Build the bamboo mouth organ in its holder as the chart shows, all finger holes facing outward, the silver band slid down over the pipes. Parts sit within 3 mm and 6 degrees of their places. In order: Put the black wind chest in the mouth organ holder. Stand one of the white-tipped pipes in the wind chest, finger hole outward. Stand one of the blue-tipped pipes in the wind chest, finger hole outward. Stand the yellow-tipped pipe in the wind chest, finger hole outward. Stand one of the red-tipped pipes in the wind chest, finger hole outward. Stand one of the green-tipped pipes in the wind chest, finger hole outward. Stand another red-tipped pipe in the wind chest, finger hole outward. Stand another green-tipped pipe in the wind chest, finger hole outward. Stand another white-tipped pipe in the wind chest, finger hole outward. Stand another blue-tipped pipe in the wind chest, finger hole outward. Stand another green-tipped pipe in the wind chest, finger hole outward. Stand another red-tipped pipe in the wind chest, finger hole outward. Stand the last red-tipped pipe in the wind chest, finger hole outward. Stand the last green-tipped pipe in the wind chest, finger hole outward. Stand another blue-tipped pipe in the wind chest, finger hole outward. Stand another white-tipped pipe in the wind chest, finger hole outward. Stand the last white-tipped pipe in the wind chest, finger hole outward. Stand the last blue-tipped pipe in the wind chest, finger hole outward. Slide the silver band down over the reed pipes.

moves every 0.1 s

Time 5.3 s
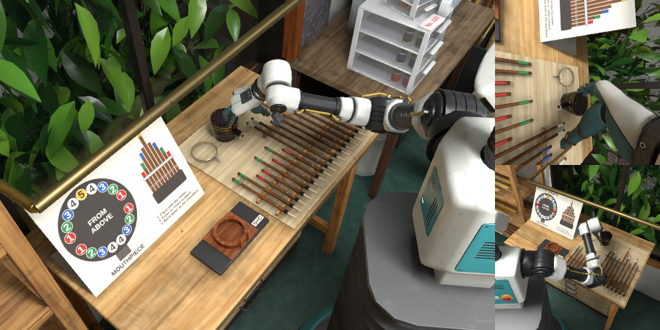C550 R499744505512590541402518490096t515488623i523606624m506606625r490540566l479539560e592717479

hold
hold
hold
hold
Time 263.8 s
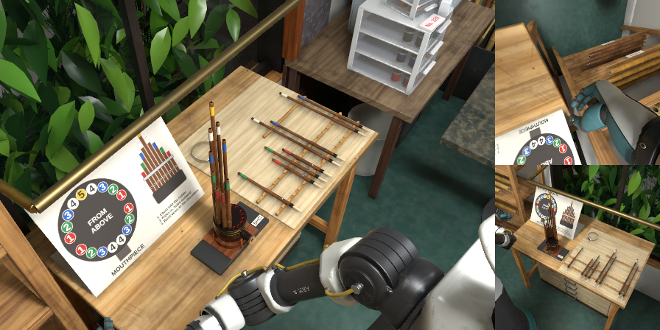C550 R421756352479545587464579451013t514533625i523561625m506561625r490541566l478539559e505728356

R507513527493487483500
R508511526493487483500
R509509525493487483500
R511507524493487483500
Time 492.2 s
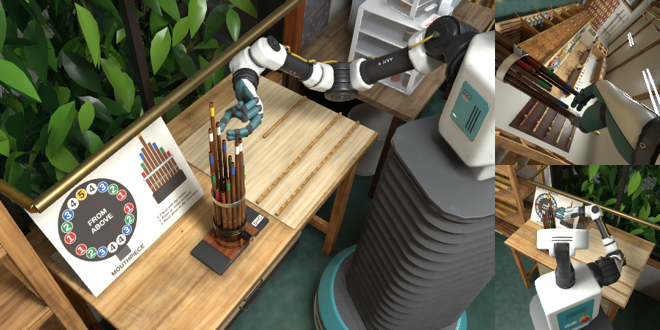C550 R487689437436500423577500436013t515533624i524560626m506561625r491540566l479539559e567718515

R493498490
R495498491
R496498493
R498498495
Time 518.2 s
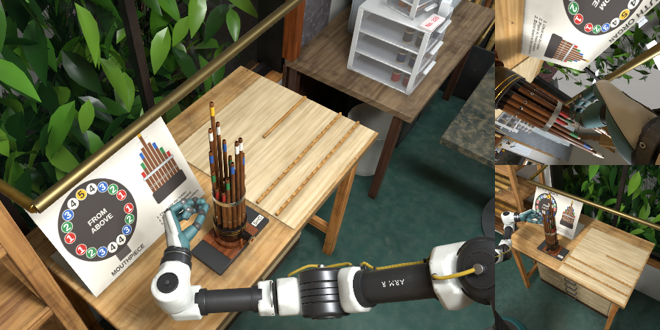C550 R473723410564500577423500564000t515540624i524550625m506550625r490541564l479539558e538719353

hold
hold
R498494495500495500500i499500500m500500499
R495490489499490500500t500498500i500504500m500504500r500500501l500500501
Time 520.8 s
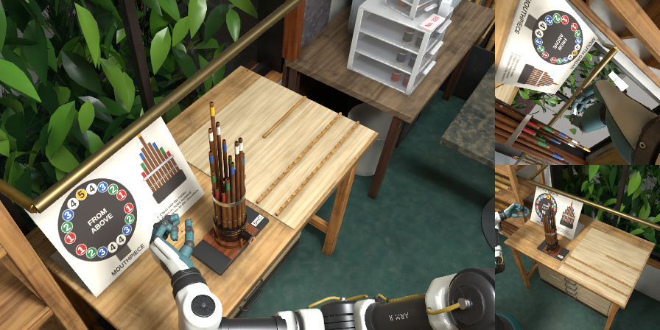C550 R464711390525503597403500525013t515533624i524561626m506560625r490541566l479539559e548732340

B549533444
B549533443
B549533442
B548532444
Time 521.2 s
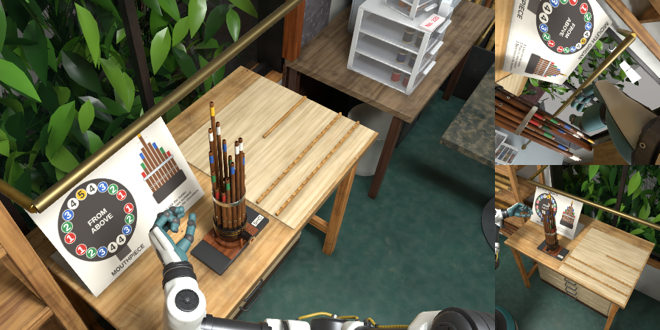C550 R466711394539503592408501539013t515533624i524561626m506560625r490541566l479539559e541732332

B544530449
B539527454
R502498499 B533523461
B526518469
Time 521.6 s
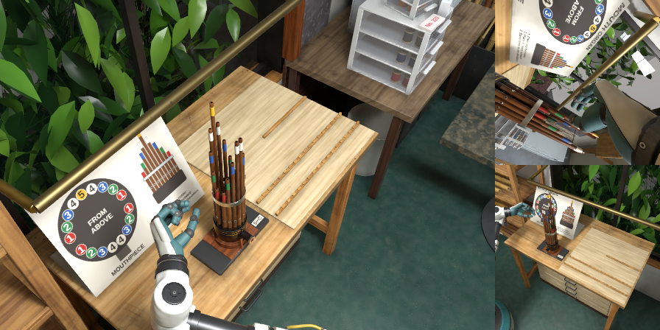C550 R468711398554503584416501554013t515533624i524561626m506560625r490541566l479539559e534732325

B519514478
B511508488
hold
B501500499
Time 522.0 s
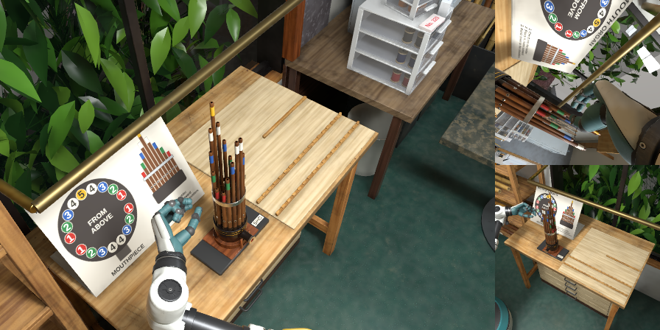C550 R469711399557503582418501557013t515533624i524561626m506560625r490541566l479539559e532732324

B501501499
B501502497
B502502497
B504502496
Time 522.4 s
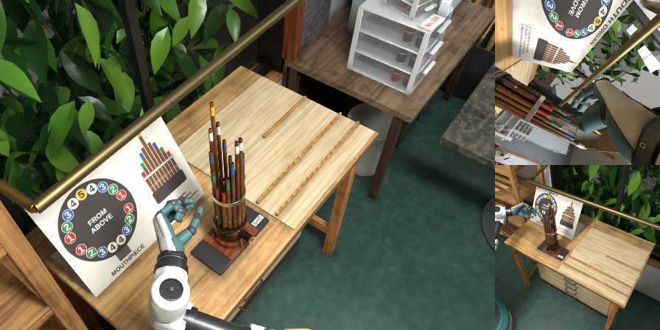C550 R469711400558503581418501558013t515533624i524561626m506560625r490541566l479539559e531732323

B505503495
B505504494
B505504494
B506504493
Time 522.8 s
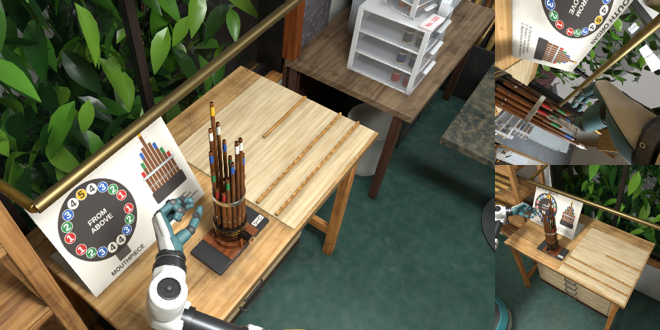C550 R469711400559503581419501559013t515533624i524561626m506560625r490541566l479539559e530732322

B506505492
B507506491
B508506491
B508505491
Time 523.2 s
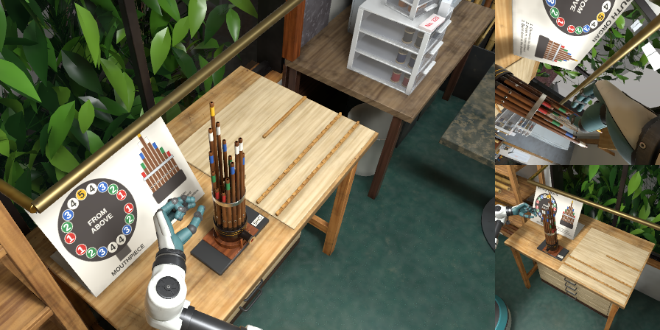C550 R470711400561503579421501561013t515533624i524561626m506560625r490541566l479539559e528732321

B508506490
B508506490
B509506490
B509506490
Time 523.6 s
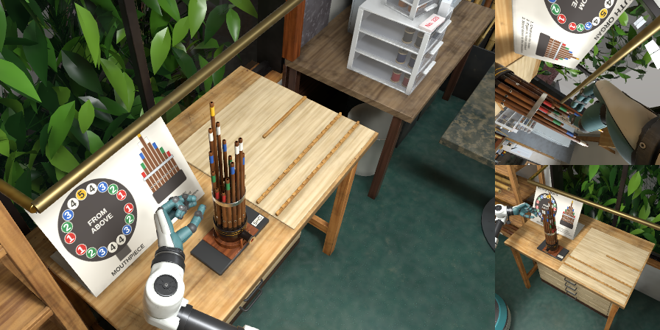C550 R471711401564503577423501564013t515533624i524561626m506560625r490541566l479539559e527732320

B509507489
B508507489
B508506490
B509506490
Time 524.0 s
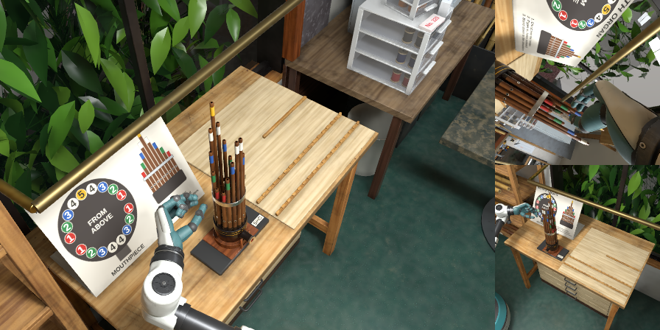C550 R471711402566503575425501566013t515533624i524561626m506560625r490541566l479539559e525732319

B509506490
B508506491
B507506491
B507505491
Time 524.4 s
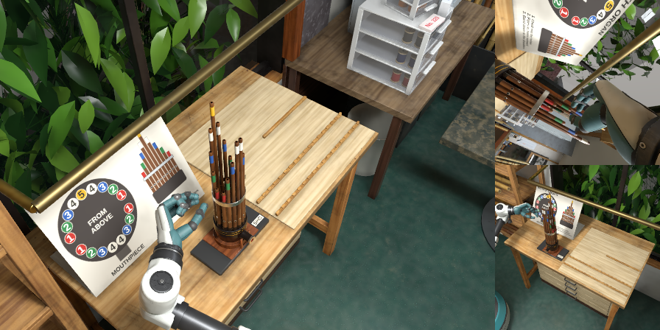C550 R472711403568503573427501568013t515533624i524561626m506560625r490541566l479539559e523732318

B507505492
B506505493
B505504493
B505503494
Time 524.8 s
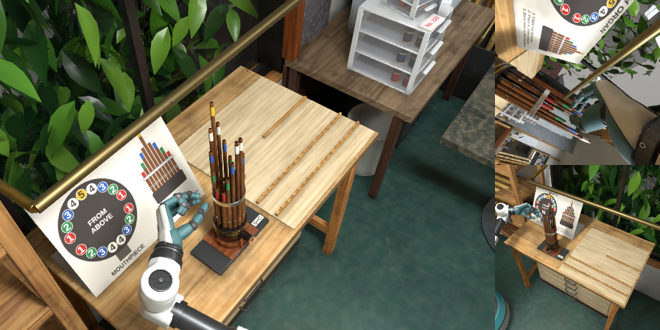C550 R472711403570503572428501570013t515533624i524561626m506560625r490541566l479539559e522732318

B505503495
B504503496
B503503496
hold
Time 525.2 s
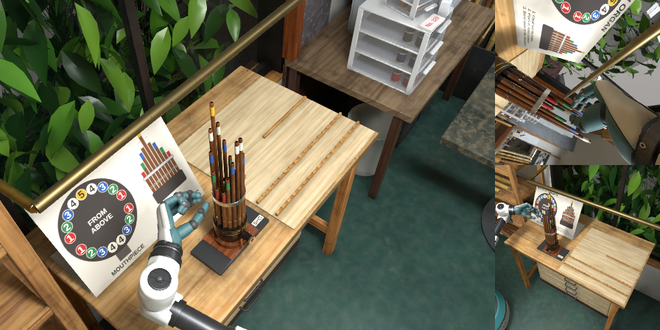C550 R473711403571503571429501571013t515533624i524561626m506560625r490541566l479539559e521732317

B501501498
hold
hold
hold
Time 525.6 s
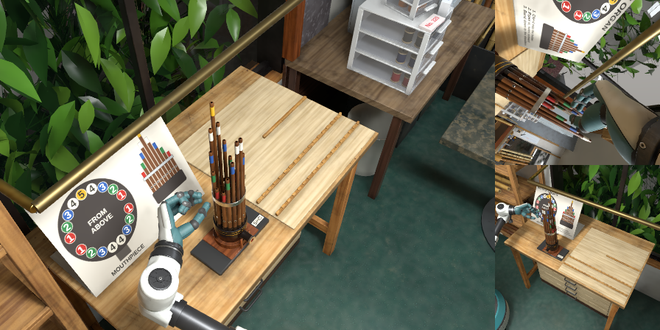C550 R473711403571503570430501571013t515533624i524561626m506560625r490541566l479539559e521732317

hold
hold
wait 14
R499494503501496500500
R498490507501492501500
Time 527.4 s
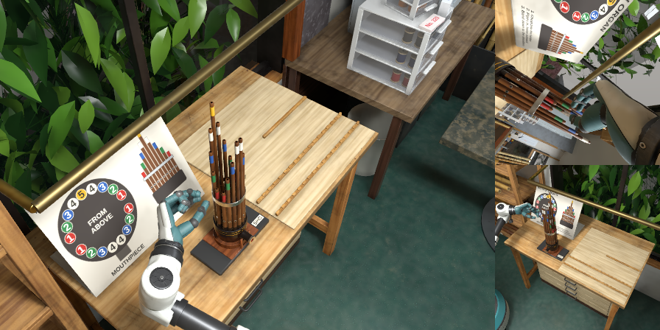C550 R472710404568503573427500568013t515533624i524561626m506560625r490541566l479539559e521732318

R495486509501488501500
R493484510501486500500
R498485516502488499500
R506489522502492498500
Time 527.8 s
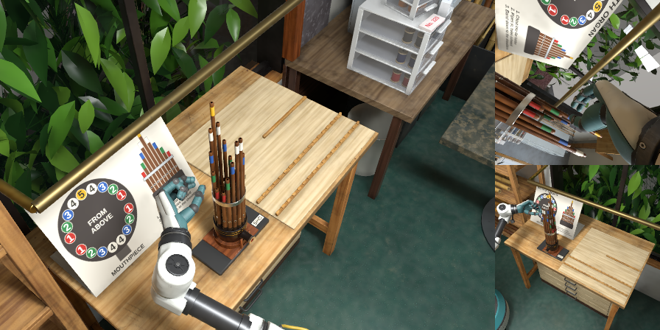C550 R471705411555501583417499555013t515533624i524561626m506560625r490541566l479539559e527730323

R510494521501496498500
R510496515
R506497507
R503498502
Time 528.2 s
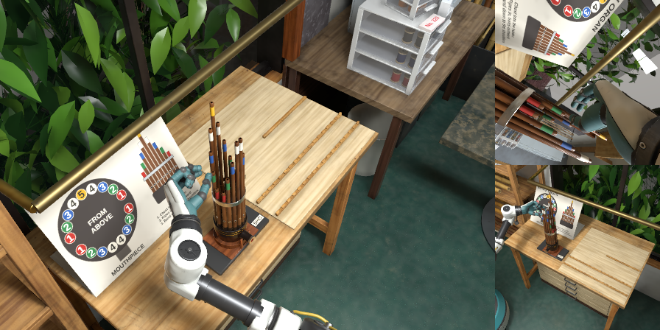C550 R474704417553500585415500553013t515533624i524561626m506560625r490541566l479539559e533728328

R501498500
hold
hold
hold
R501499499498499502500
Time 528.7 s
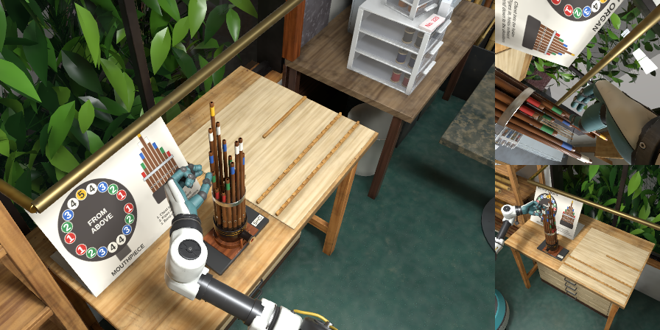C550 R474704418553500585415500553013t515533624i524561626m506560625r490541566l479539559e533727329

R501499499495499504500
R501499498494500504500
R500499498495500503500
R499499498497500502500
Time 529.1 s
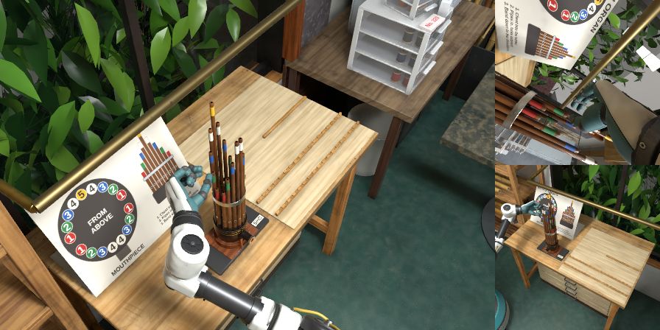C550 R474705418552510585415500552013t515533624i524561626m506560625r490541566l479539559e533727329

hold
hold
hold
R503498501502501499500
R505497504504501497500
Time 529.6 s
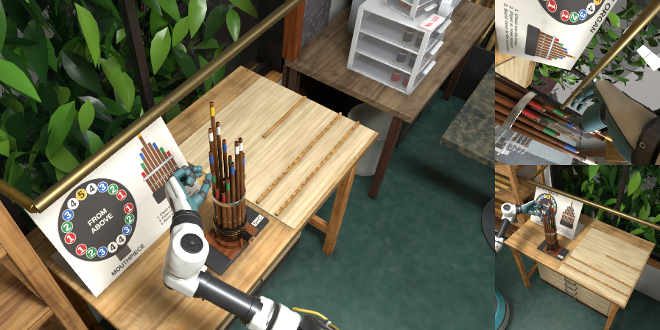C550 R474705418553509584415500553013t515533624i524561626m506560625r490541566l479539559e532727330

R505497506506501496500
R505497506506500496500
R506497507504500498500
R506497507
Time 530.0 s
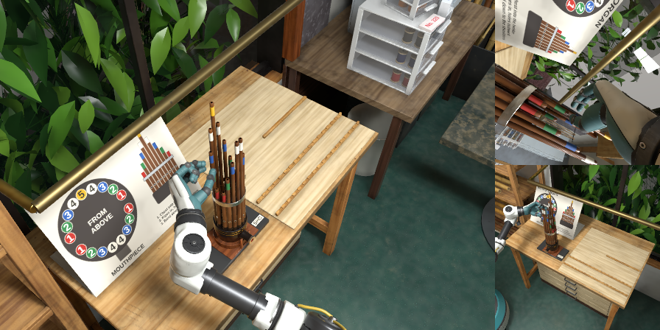C550 R476704421554500584416500554013t515533624i524561626m506560625r490541566l479539559e535726331

R506498506
R505499505
R503498503
R502498501
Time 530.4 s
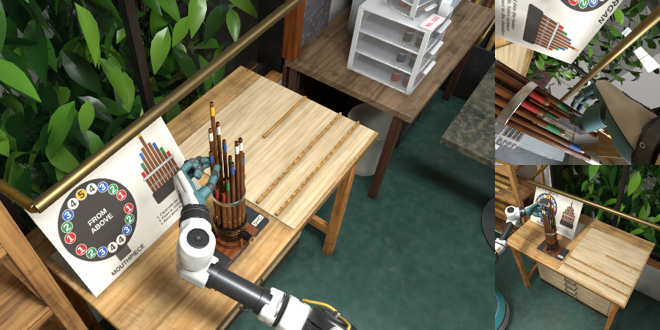C550 R478704424554500584416500554013t515533624i524561626m506560625r490541566l479539559e537725333

hold
hold
hold
Rt500505500i500495500m500495500
hold
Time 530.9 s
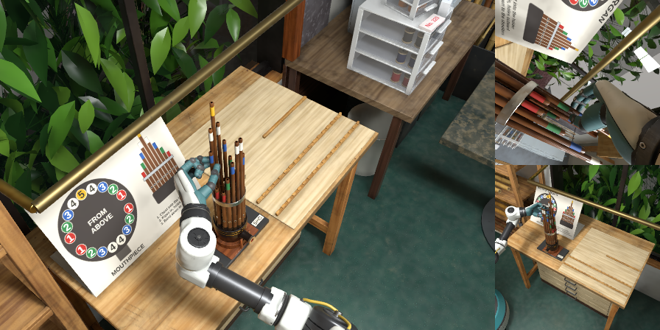C550 R478704424554500584416500554008t515535624i524558626m506558625r490541566l479539559e537725333

Rt500505500i500494500m500495500
Rt500501500i500497500m500499500
Rt500503499i499498499m500499499l500500499
Ri499499499r500500499
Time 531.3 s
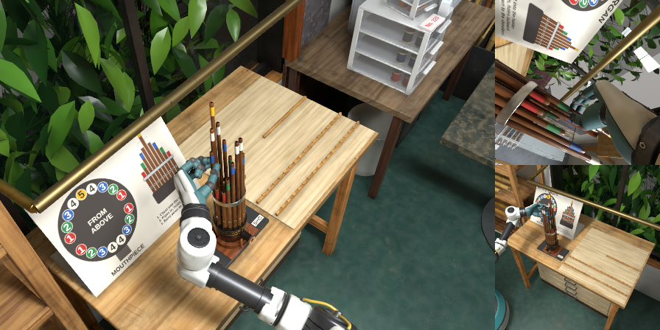C550 R478704424554500584416500554007t515535625i524556626m506557625r490541566l478539559e537725333

Rr500500498l500500498
hold
hold
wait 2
R500498499500503500500
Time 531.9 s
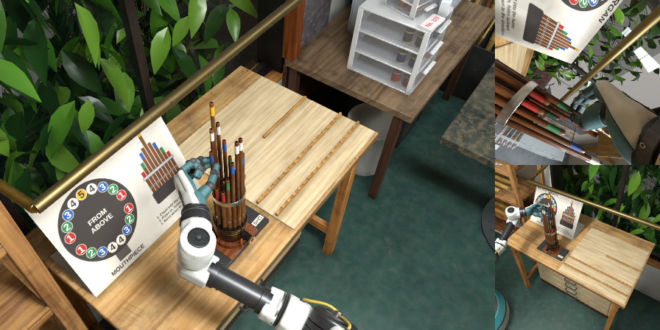C550 R478704424554500584416500554007t515536625i524557626m506557625r491540564l478539557e537725333

R499498499500506500500
R499498499500508500500
R498498499500508500500
R499498498500507500500
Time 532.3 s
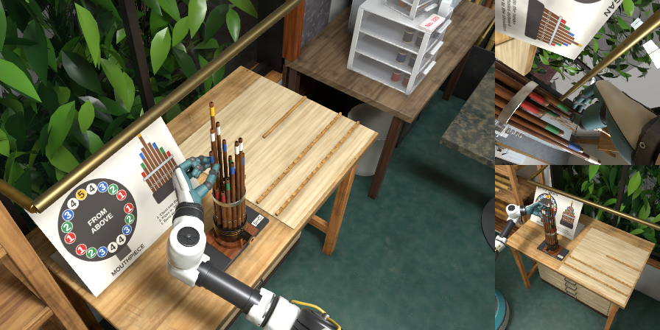C550 R478704424562501578422500562007t515536625i524557626m506557625r491540564l478539557e530725332

R499498498500505500500
hold
hold
hold
Rt500501500i500499500
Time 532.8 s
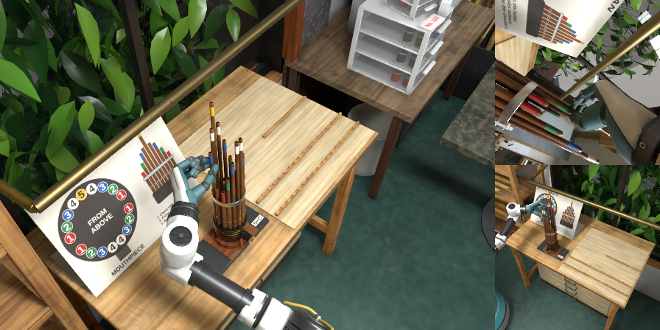C550 R478704424565501576424500565007t515535625i524557626m506557625r491540564l478539557e527724331

Rt500499500i500499500m500499500
Rt500498500i500502500m500502500
Rt500497500i500504500m500504500
hold
Rm500502500r500500501l500500501
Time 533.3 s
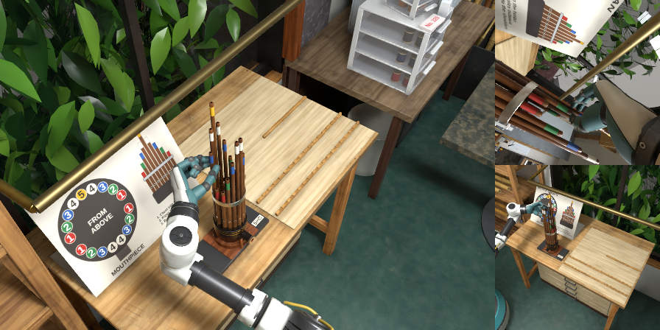C550 R478704424565501576424500565014t515532625i524561626m506561625r491540564l478539558e527724331

hold
Rt500501500r500500502l500500502
Rl501500501
hold
Ri500500499
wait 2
R497498495
R494498491
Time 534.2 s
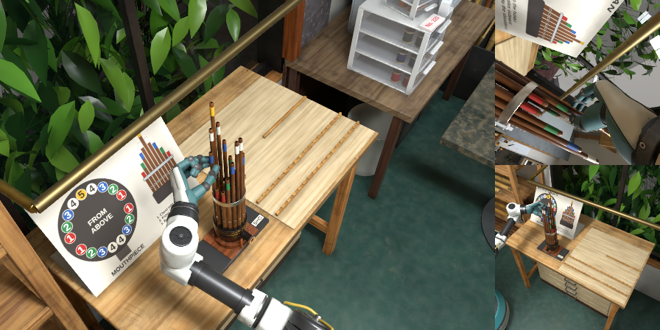C550 R478704424565501576424500565013t515533625i524561625m506561625r491540566l479539559e527724331

R492497488
R490497486
R486498482
R483498478
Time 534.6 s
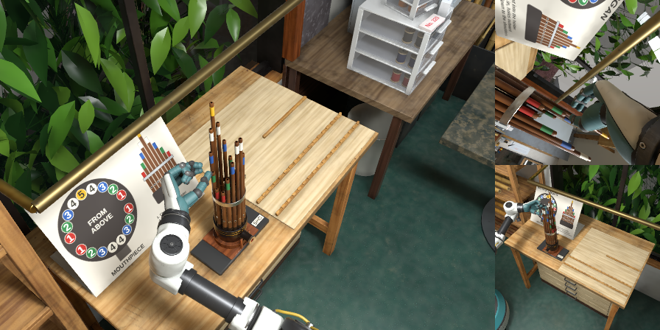C550 R473704418565501576424500565013t515533625i524561625m506561625r491540566l479539559e522726327

R484498480
R488498484
R494498491
hold
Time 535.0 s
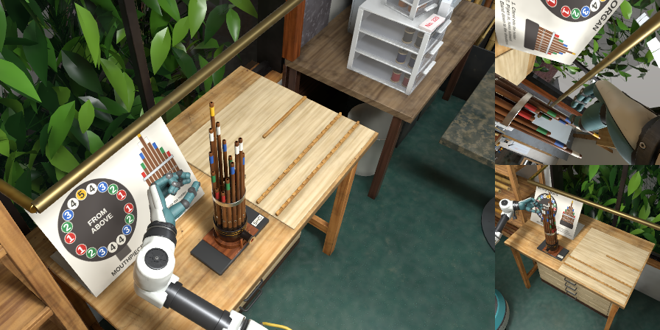C550 R467704412565501576424500565013t515533625i524561625m506561625r491540566l479539559e517727322

R501498499
hold
hold
Rt500495500i500506502m499497498
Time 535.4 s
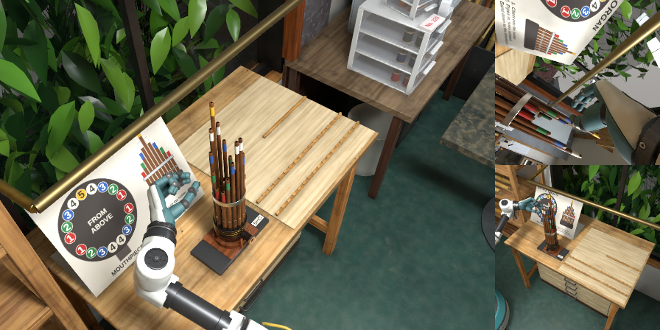C550 R467704412565501576424500565013t515533625i524561625m506561625r491540566l479539559e517727322

Rt500482502i498521503m499486485
Rt500466501i497533502m499481466
Rt500463498i494536497m500487457
Rt501472496i495525495
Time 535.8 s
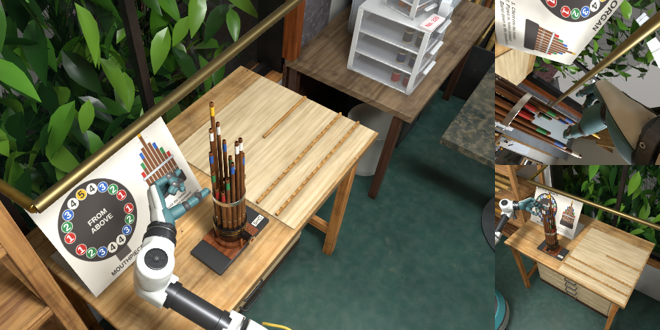C550 R467704412565501576424500565057t515498626i519598626m505542585r491540566l479539559e517727322

Ri494512496m501500486
Rm500500495
Ri498503499m500501496
hold
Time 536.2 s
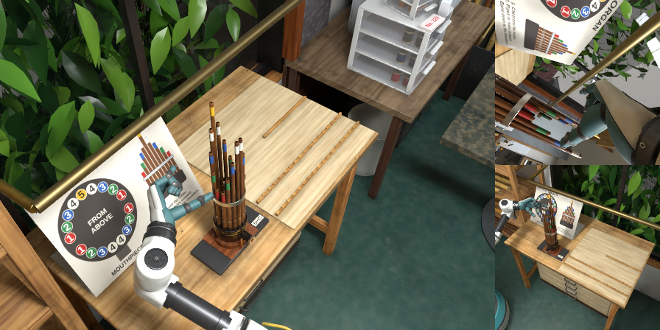C550 R467704412565501576424500565071t516488623i515606624m506543575r491540566l479539559e517727322

R500498498501501500500t499510501i500494502
R500498498502502504500t499516501i500489501
R500498498503504508500t500515501i500489501
R501498497505506513500t500512500i500489500
